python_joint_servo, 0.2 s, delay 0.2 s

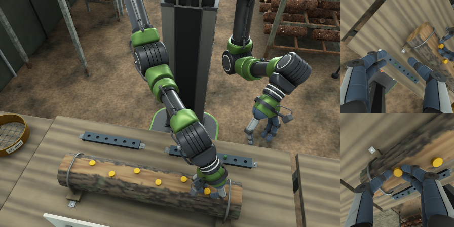R joints -33 45 51 20 -61 147, 650 192 150, 0 0 -100, -48 -88 0, 21, tips 0 -21 146, 12 18 147, -12 18 147. L joints 29 -1 132 47 -97 116, 478 328 234, 34 4 -94, 61 -77 19, 46, tips 0 32 145, 12 -31 147, -12 -31 147. Torso joints 670. Base. Camera 993 159 945, -61 -15 -78, -21 98 -2
right.servo_j([-0.580, 0.792, 0.887, 0.355, -1.072, 2.574])
right.gripper.move(0.021)
right.move_thumb(0.000, -0.021, 0.146)
right.move_index(0.012, 0.018, 0.147)
right.move_middle(-0.012, 0.018, 0.147)
left.servo_j([0.504, -0.015, 2.299, 0.820, -1.701, 2.018])
left.gripper.move(0.046)
left.move_thumb(0.000, 0.032, 0.145)
left.move_index(0.012, -0.031, 0.147)
left.move_middle(-0.012, -0.031, 0.147)
torso.move(0.670)
base.move(0.000, 0.000, 0.000)

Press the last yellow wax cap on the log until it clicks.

right.servo_j([-0.574, 0.771, 0.974, 0.346, -1.134, 2.593])
right.gripper.move(0.022)
right.move_thumb(0.000, -0.020, 0.145)
left.servo_j([0.504, -0.016, 2.300, 0.819, -1.701, 2.018])
